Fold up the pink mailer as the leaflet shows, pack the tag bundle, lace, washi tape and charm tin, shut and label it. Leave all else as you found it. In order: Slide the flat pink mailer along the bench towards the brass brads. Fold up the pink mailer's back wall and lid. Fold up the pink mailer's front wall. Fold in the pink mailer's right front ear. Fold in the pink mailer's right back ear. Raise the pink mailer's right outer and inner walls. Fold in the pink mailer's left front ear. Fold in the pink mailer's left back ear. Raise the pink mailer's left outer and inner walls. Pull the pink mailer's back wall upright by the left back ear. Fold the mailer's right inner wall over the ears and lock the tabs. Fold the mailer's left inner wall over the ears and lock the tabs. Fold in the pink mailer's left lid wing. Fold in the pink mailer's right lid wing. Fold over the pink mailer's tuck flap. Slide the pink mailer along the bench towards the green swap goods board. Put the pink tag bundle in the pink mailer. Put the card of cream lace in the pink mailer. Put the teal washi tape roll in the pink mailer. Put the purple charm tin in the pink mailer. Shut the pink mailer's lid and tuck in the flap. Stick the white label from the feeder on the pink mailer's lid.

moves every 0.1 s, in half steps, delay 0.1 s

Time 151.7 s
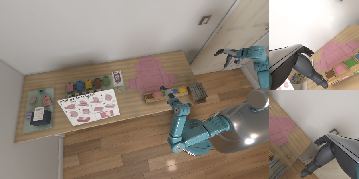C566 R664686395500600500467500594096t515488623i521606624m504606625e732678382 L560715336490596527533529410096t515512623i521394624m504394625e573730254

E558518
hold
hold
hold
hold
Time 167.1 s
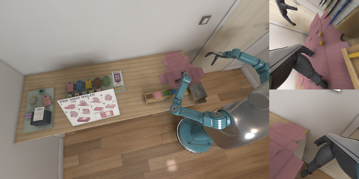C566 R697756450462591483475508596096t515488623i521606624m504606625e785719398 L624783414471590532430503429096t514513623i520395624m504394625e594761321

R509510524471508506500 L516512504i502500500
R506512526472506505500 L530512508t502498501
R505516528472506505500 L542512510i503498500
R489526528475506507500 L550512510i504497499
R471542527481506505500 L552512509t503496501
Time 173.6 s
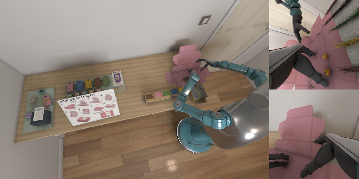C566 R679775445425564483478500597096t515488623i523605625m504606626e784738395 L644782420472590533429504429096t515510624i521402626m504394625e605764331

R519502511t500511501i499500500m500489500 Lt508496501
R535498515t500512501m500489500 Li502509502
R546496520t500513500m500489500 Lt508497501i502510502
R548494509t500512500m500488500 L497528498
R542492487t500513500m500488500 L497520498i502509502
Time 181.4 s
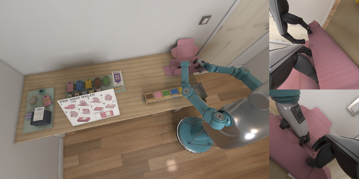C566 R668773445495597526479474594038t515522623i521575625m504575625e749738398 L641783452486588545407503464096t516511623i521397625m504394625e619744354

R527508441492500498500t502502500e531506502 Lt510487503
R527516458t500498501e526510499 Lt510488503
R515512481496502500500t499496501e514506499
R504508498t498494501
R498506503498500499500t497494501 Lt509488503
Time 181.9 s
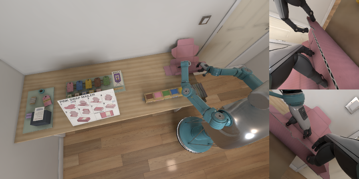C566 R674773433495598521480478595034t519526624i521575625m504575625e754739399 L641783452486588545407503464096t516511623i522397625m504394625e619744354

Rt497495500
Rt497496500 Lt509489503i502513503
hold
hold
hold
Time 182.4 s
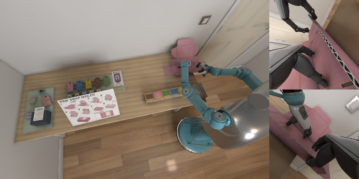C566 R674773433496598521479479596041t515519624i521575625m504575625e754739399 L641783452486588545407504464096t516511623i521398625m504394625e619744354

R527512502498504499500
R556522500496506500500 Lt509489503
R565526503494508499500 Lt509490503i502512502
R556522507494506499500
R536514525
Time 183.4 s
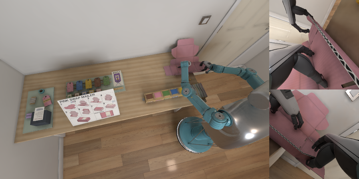C566 R686778443498599517484483597043t515517624i521575625m504575625e764739399 L641783452486588545407504464096t515512623i521398625m504394625e619744354

R433508536483500497500t501502500
R434510515479500497500
R439508493476500498500t502502500 Lt508490503i503512502
R446510478477500496500
R461510475481500496500
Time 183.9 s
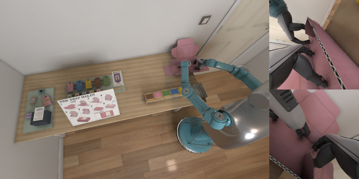C566 R671779449500600501484499599042t514519624i521575625m504575625e744736398 L641783452486588545407503464096t515512623i521398625m504394625e620744354

R480506482488500498500
R516500512506500501500 Li503513503
R548496537525500505500t501499500 Li503512503
R565498535529502505500e586512515
R564498516525500505500t500498500
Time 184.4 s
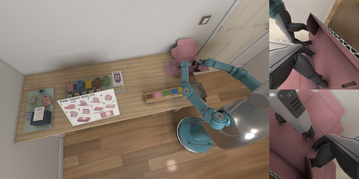C566 R671779448500600500484500599040t516520624i521575625m504575625e744736398 L641783452486588545407504464096t515512623i521398625m504394625e620744354

R572498523515500502500
R582498542504498500500t499499500
R571502569497490498500
R551506584490480497500
R530510596489472496500
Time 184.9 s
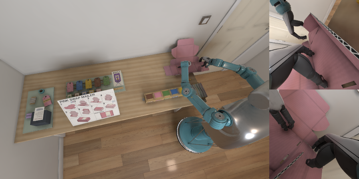C566 R690778457498599512481488598042t515518624i521575625m504575625e763737399 L641783452486588545407504464096t515512623i521398625m504394625e620744354

R508512595489470498500
R465516561492476498500
R432514519497486498500
R452510475498488499500e484498500
R496504447500484500500
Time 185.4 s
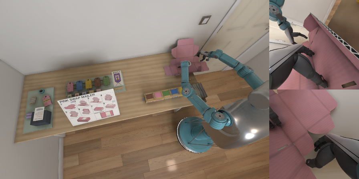C566 R688780474499600503461497592042t515518624i521575625m504575625e750733400 L641783452486588545407504464096t515512623i521398625m504394625e620744354

R515498433500476500500 Lt508491503
R501492429500468500500
R477488443498466499500
R460482461498466499500i501498500
R452486479499470502500
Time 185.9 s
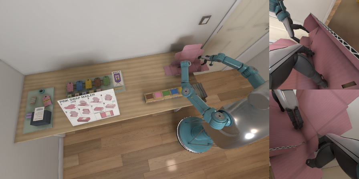C566 R686778458498600504442496581042t515518624i520576625m504575625e764734400 L641783452486588545407504464096t515512623i521399625m504394625e619744354

R452496491502472504500
R454508504504474505500i501500501
R456514509504476505500
R465516512504482505500
R480514511i500501500m500501500
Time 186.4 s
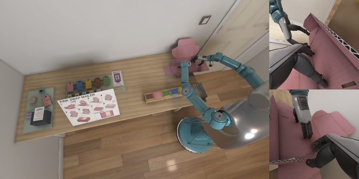C566 R675777456494600505424492564041t515518624i522575626m504574625e757735400 L641783452486588545407504464096t515512623i521399625m504394625e619744354

R512502502498508499500
R542490494494524494500e539486504 Lt508492502
R555492497493528492500
R544498504494524494500i499500499
R524506507495516497500
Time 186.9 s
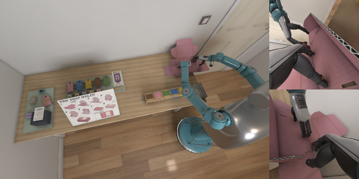C566 R679776455496600505430494571042t515518624i522575626m504575625e761733400 L641783452486588545407504464096t515512623i521399625m504394625e620744354

hold
R500504504
hold
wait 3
R497506505
hold
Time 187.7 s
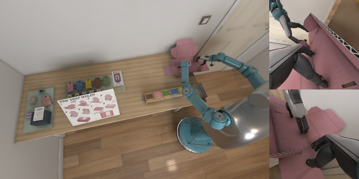C566 R683776455497600503435496576042t515518624i521575625m504575625e763733400 L641783452486588545407504464096t515512623i521399625m504394625e620744354

hold
Ri501500501
Lt507492502
Lt507493501
hold
R498504503
hold
Lt507494501
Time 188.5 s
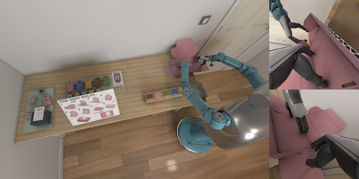C566 R682776456497600503435496576042t515518624i522575626m504575625e762733400 L641783452486588545407503464096t515512623i521398625m504394625e620744354

Lt507495501
Ri499500499
hold
Lt507496500
R501504503t500498500i500503500m500502500 Lt506496500
R518496497t500493500i500510500m500508500
R541486489t500487500i500514500m500513500 Lt501496500
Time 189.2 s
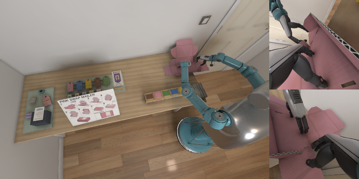C566 R683776455497600503435496576044t515517624i521576625m504576625e763733400 L641783452486588545407504464096t515512622i521398625m504394625e619744354

R558480480504504500500t500483500i500516500m500516500 Lt500496500
R563480474510512503500i500511500m500512500 Lt504496501
R549488475515520506500 L495536497
R527502481517524507500 Lt506496501
R510508483519526506500
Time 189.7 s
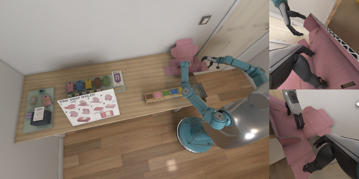C566 R696771449495599512443487581079t515500624i521594625m504594625e779734398 L641783452487588546407505464096t513512621i521399626m504394625e619744354

R508510482521528507500 Lt501495501
R508508482523530508500 Lt504496501
R508510482523530508500e502524492
R507510483523528508500
R507510483522528510500
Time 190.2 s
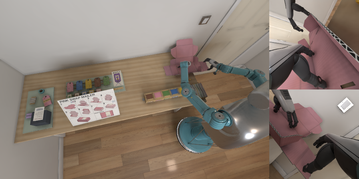C566 R699773445493594533467466588080t515499624i521594625m504594625e783740395 L641783452488588546407506464096t513512621i520399625m504394625e619745354

R507510483522528510500
R507510483521528507500
R507526488519526506500
R504546493516522504500 Li504511502
R500558507510514503500
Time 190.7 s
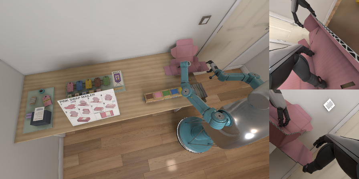C566 R701776441496585552492448585080t515499624i521594625m504594625e779749392 L641783452488588546407506464096t513512621i520399625m504394625e619745354

R496558523503508502500e486520492
R496542535500504500500e487506499
R495520536500504500500e486498504 Li504513503
R496506535500504500500
R495500532500504500500
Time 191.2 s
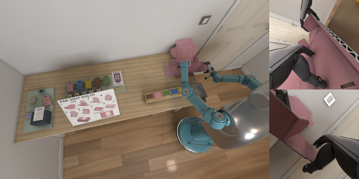C566 R701786447499584555499445584080t515499624i521594625m504594625e775754390 L641783452488588546407506464096t513512621i521398625m504394625e619745354

R498492524498502499500 Li505512503
R500480516496498500500 Li505512502
R500464512494490499500t501503501
R497450510493480500500t501504501
R489444507493474500500t501505501
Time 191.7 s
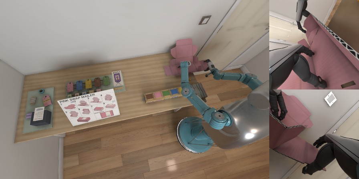C566 R700780450497585552495448585083t515496624i521594625m504594625e775751392 L641783452487588546407505464096t514512621i520398625m504394625e619744354

R481442505494474499500t500506501e522458515
R468440503490472497500t500507501e508452518
R457440503486468497500t500507501 Lt504496502
R442444501484466496500t500508501
R429450499482466495500
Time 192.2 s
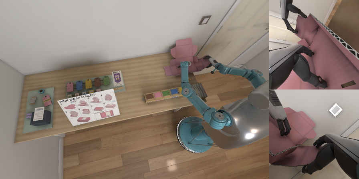C566 R692766450487590542472456585082t516497624i521594625m504594625e778741396 L641783452487588546407505463096t514512621i520399625m504394625e620744354

R418462494483464493500t500508501 Li506512503
R410472492485462494500t499507501 Lt504496501
R405490489486462492500e438470515
R408504487488464493500e434474511 Lt505496501
R428510489490472494500t502502501 Lt503496501
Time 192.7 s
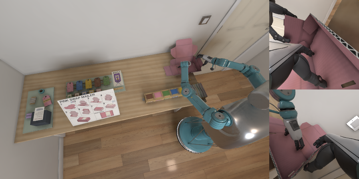C566 R670759446483595525443470576077t513503625i521594625m504594625e766732400 L641783452487588546407505463096t514512622i520399625m504394625e619744354

R453510494495482497500t503502501 Lt505496501
R505502503502500501500t505502501 Lt503496501i506512502
R558492512506520506500t506502500
R579496515508526509500t506501500 Lt505496501
R569506512509522508500t504499500 Lt501496501i506514503
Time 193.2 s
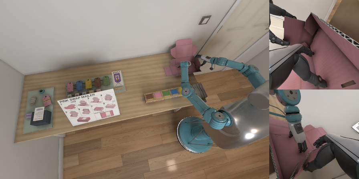C566 R671758446482595524441470575076t515503625i521594625m504594625e763731401 L641783452487588546407505463096t514511621i520398625m504394625e620744354

R559512511509518508500
R557514510510518506500t501498500e551516488
R564526497512522507500e554522482 Li507513503
R569536484514526508500t498498499
R548530484510518506500 Li507512503
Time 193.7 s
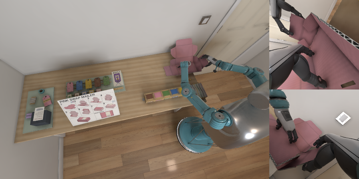C566 R687762447481591538458458581078t518501625i521594625m504594625e778736397 L641783452487588546407506463096t514512621i521398625m504394625e619744354

R519514495
Rt499499500
Li507512502
hold
hold
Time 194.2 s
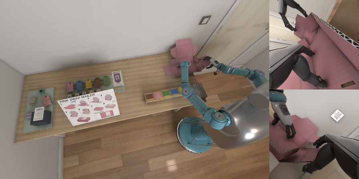C566 R692765445481589542464454581080t516499624i521594625m504594625e783740395 L641783452487588546407506463096t514511621i521398625m504394625e619744354

hold
Li507513503
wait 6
Li506512502
hold
hold
Li506513503
Li506514503
hold
Li506512503
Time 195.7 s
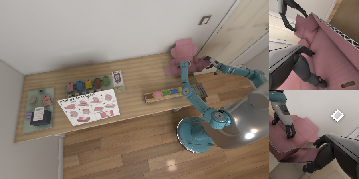C566 R692765445481589542464454581080t516499624i521594625m504594625e783740395 L641783452487588546407506463096t514511621i521398625m504394625e619745354

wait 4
Li507512502
Li507511502
hold
hold
hold
Li506512503
hold
hold
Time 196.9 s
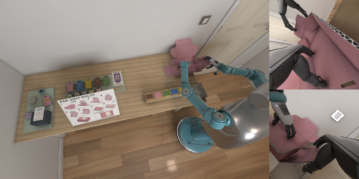C566 R692765445481589542464454581080t516499624i521594625m504594625e783740395 L641783452487588546407506463096t514511621i521398625m504394625e619744354

hold
hold
hold
hold
hold
hold
Li507511502
hold
hold
hold
hold
Li506512503
Li506513503
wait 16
R505492482 L496530495
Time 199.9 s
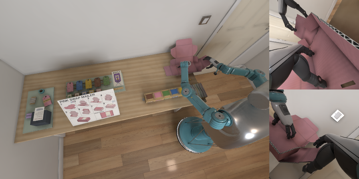C566 R692765445481589542464454581080t516499624i521594625m504594625e783740395 L641783452487588546407506463096t513511621i521398625m504394625e619744354

R512478463 L498524499
R514458448 L500522500
R509440445 L499520497i505512502
R499426449e489464515 L498520487
R493420457e480458519 L500520477i504509502
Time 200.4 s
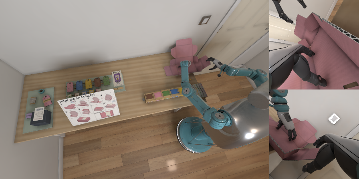C566 R694756435481589542464454581080t516499624i521594625m504594625e785738395 L641783453488588545407506463096t514509622i522401626m504394625e620744355

R490428465e477462517 L503522463494500506500t498501501i504509502
R492444474 L505522455494498506500t501504501
R496472486 L506522450t500504501i504507501
R498490496 L506522453t498502500i504506501
L506522457494500506500t502502500i504505501
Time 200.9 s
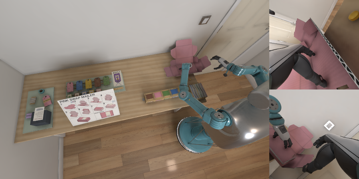C566 R693740427481589542464454581080t516499624i521594625m504594625e781730398 L643782445486588545408505462096t514511623i522403627m504394625e613751348

L504522465i504505501
L500520484t503501500i504505501
L498520499i504504501
L496520502
L496520502
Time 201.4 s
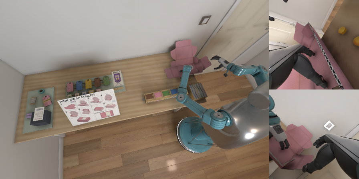C566 R693740427481589542464454581080t516499624i521594625m504594625e781729398 L644782440486588545408505462096t515513623i522403627m504394625e610754344

L497520501i503503500
hold
Li502503500
Li502503501
Li501503501
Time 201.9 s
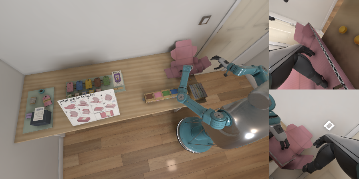C566 R693740427481589542464454581080t516499624i521594625m504594625e781730398 L643782440486588545408505462096t516513623i522402626m504394625e610753344

R501500503 Li501504501
hold
Li501504501
R499502502
Lt500499500i501504501
hold
Le496492502
Li501504501e486480504
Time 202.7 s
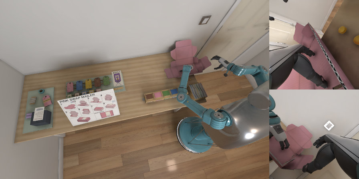C566 R693739427481589542464454581080t516499624i521594625m504594625e781729398 L644782440487588545407505462096t515513623i521403626m504394625e610753344

Le479474504
Le479472504
Li501504501e483472506
hold
Lt501499500i501503500
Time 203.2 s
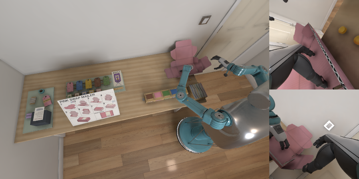C566 R693740427481589542464454581080t516499624i521594625m504594625e781729398 L644782440486589545407505462096t515512623i521403626m504394625e605747345

Li501503500
Li501502500
Lt501498500
Lt502497500i501503501
Lt502496501i501504501
Lt503496501
